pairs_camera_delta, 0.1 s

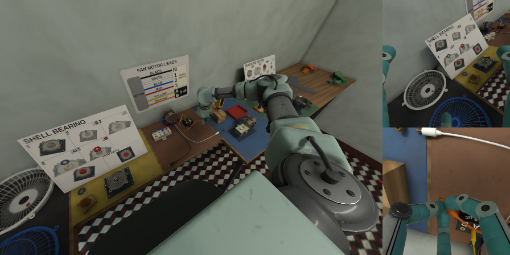R 84 -47 833, 7 46 88, -98 21 -3, 3, tips 0 -8 141, 11 0 143, -9 0 143. L -569 303 129, 2 -54 84, 98 -16 -13, 142, tips 0 82 147, 71 -41 147, -71 -41 147. Base. Head -33 48. Camera 675, 0 -67 -74

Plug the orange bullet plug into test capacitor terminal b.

R: position x=-21 y=-16 z=+8 rotation rx=-1.0 ry=-5.8 rz=+18.8 grip=-1 thumb thumb_x=+0 thumb_y=+6 thumb_z=-3 index index_x=-22 index_y=-4 index_z=-13 middle middle_x=+20 middle_y=-6 middle_z=-13 | L: position x=+0 y=+0 z=+0 rotation rx=+0.0 ry=-0.1 rz=+0.0 | base forward=+0 left=+0 turn_left=+0.0 | head pan=+0.1 tilt=+0.0
